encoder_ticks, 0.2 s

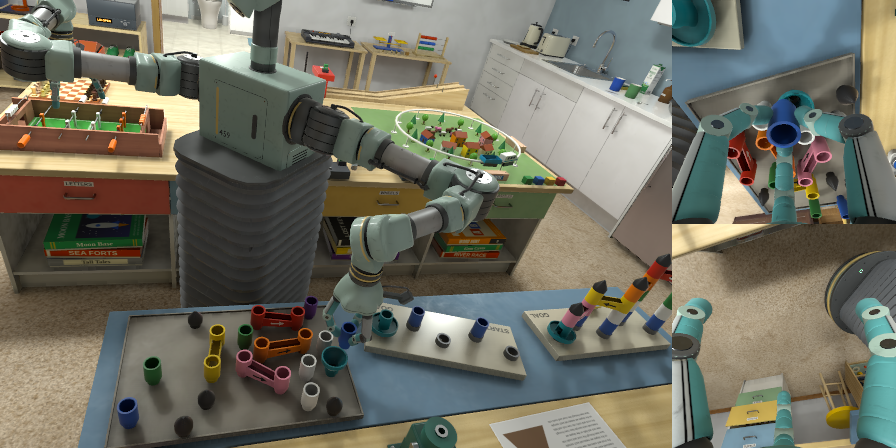R joints 96 25 74 115 36 123 -95, 164 -587 249, 0 0 -100, 0 100 0, 142, tips 0 -82 147, 71 41 147, -71 41 147. L joints 105 93 -110 119 -126 103 53, 318 488 123, 1 0 -100, 52 85 0, 25, tips 0 20 146, 18 -11 146, -18 -10 146. Torso joints 327. Base. Camera 906 669 777, -76 -33 -55, -50 85 17
3145,2329,2892,3361,2460,3451,972,142,0,-82,147,71,41,147,-71,41,147,3242,3106,792,3401,620,3216,2646,25,0,20,146,18,-11,146,-18,-10,146,327,0,0,2048

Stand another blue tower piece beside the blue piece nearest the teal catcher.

3144,2328,2893,3361,2461,3451,973,142,0,-82,147,71,41,147,-71,41,147,3216,3251,839,3400,581,3261,2483,10,0,1,136,-7,4,130,9,3,129,327,0,0,2048
